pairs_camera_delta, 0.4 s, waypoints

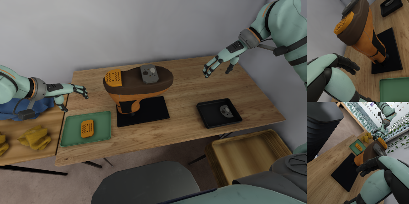R 238 -108 466, -2 55 83, -98 15 -12, 71, tips 13 -3 104, 18 81 105, 3 81 105. L -289 3 467, -2 54 84, -67 62 -41, 68, tips 13 1 105, 18 -80 106, 4 -80 105. Base. Head -12 50. Camera 620, 3 -55 -84

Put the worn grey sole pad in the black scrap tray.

R: position x=-155 y=-32 z=-40 rotation rx=+0.0 ry=-0.4 rz=+0.3 grip=-1 thumb thumb_x=+0 thumb_y=+0 thumb_z=+0 index index_x=+0 index_y=+0 index_z=+0 middle middle_x=+0 middle_y=+0 middle_z=+0 | L: position x=-40 y=+89 z=+103 rotation rx=-1.1 ry=+14.5 rz=+23.3 grip=+1 thumb thumb_x=+0 thumb_y=+0 thumb_z=+0 index index_x=+0 index_y=+0 index_z=+0 middle middle_x=+0 middle_y=+0 middle_z=+0 | base forward=+0 left=+0 turn_left=+0.0
